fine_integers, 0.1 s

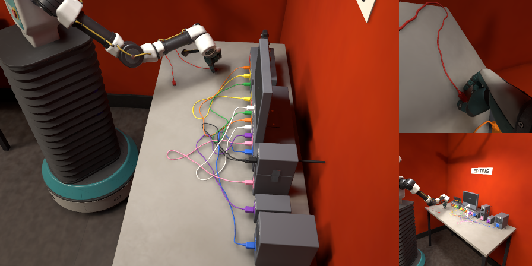R 583 -408 17, 20 -17 -97, 64 77 0, 17, tips 15 25 124, 15 69 125, 7 43 70, -10 40 62, -22 39 55. Base. Camera -362 -1470 1089, 43 53 -73, 78 -63 0
58283,-40791,1721,9774,27206,-1347,1668,1547,2451,12417,1501,6937,12549,673,4302,7017,-993,3993,6163,-2184,3911,5536,0,0,0

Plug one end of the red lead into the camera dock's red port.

58231,-40759,2274,9774,27209,-1349,1608,1530,2491,12417,1481,6866,12528,669,4318,7268,-1002,3912,6316,-2152,3910,5661,0,-22,1
